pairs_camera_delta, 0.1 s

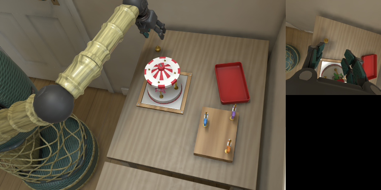R 52 -275 1298, 36 27 89, 89 17 -41, 62. Camera 1177, -15 -49 -86

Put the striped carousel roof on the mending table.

position x=-4 y=+7 z=-46 rotation rx=+7.9 ry=+9.2 rz=+8.6
